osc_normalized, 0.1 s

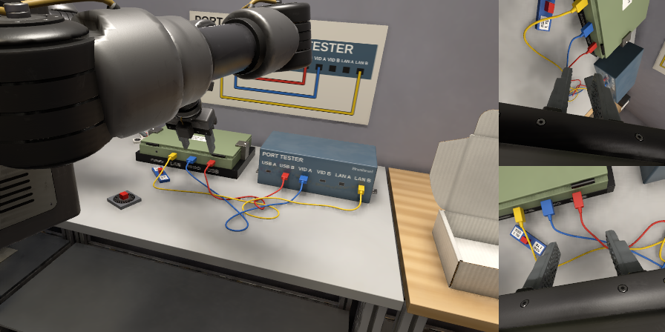R 559 30 132, 47 17 -87, 34 -94 0, 60. L 490 143 171, 64 -31 -70, 67 -22 71, 26. Base. Camera -66 -561 476, 75 52 -42, 59 -81 6

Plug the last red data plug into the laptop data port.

[-0.003, -0.001, 0.005, 0.000, 0.000, 0.000, -0.09, 0.000, 0.000, 0.000, 0.000, 0.000, 0.000, 0.53, 0.000, 0.000, 0.000]
